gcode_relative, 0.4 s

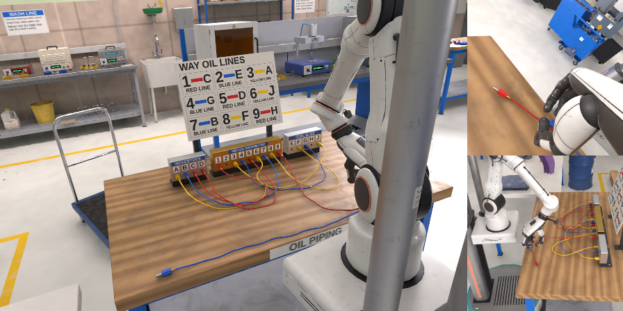R 307 -232 46, 2 -5 -100, -95 -31 0, 2, tips 24 49 154, 25 84 157, 9 62 105, -14 57 93, -30 55 84. Base. Camera -306 532 590, 82 -41 -41, -47 -88 -6

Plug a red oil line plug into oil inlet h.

G91 G1 X6.0 Y-66.5 Z-12.0 A0.2 B0.1 C-2.1 S2.5
